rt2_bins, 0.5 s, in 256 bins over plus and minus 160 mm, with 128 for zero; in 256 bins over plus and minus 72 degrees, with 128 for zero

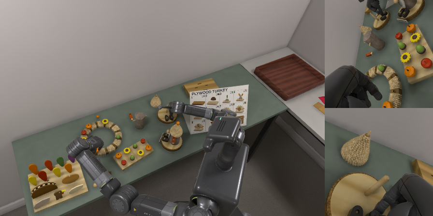R 353 -495 53, 2 -1 -100, 37 -93 2, 0, tips 12 44 123, 17 50 125, 7 45 63, -10 42 56, -22 42 51. L 595 16 188, 17 -5 -98, 23 97 -1, 18, tips 15 -24 124, 15 -70 125, 6 -44 74, -10 -40 66, -22 -39 60. Base. Camera 101 588 1374, 18 -63 -75, -93 -36 7

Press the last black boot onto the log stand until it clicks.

0 129 128 158 128 128 128 218 122 83 146 120 170 147 128 127 134 128 127 133 128 126 134 129 127 127 128 128 128 209 128 128 128 128 128 128 128 128 128 128 128 128 128 128 128 128 128 128
